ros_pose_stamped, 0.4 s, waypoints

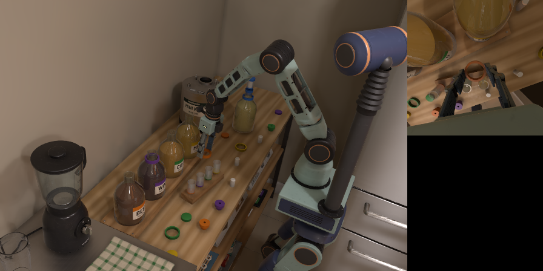R 494 -44 132, 9 -1 -100, -13 -99 0, 57. Base. Camera -106 1317 1219, 34 -75 -56, -88 -47 9
pose: {position: {x: 0.4942, y: -0.0438, z: 0.1321}, orientation: {x: 0.997, y: -0.064, z: 0.047, w: 0.003}}
gripper: {position: 0.0567}
base: {forward: 0.0000, left: 0.0000, turn_left: 0.000}

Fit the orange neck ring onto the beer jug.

pose: {position: {x: 0.5078, y: 0.0898, z: 0.1932}, orientation: {x: 0.997, y: 0.063, z: 0.043, w: -0.007}}
gripper: {position: 0.0534}
base: {forward: -0.0001, left: 0.0001, turn_left: 0.000}
